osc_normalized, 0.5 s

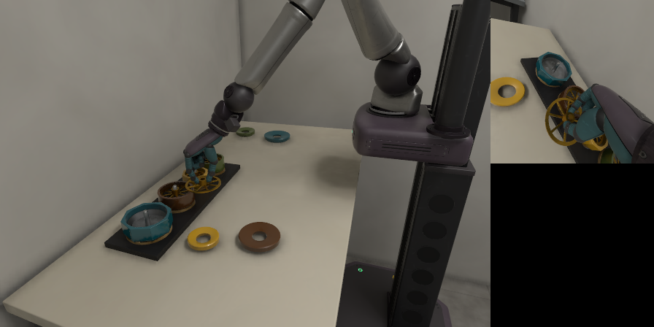R 514 338 97, -1 0 -100, 87 50 -1, 7, tips 15 31 124, 16 62 125, 7 45 63, -10 42 56, -22 42 51. Base. Camera 111 988 490, 35 -83 -42, -93 -37 -5

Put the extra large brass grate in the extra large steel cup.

[0.350, 0.652, 0.035, 0.005, 0.000, 0.096, 1.00, 0.000, 0.000, 0.000, 0.000, 0.000, 0.000, 0.000, 0.000, 0.000, 0.000, 0.000, 0.000, 0.000, 0.000, 0.000, 0.000, 0.000, 0.000]
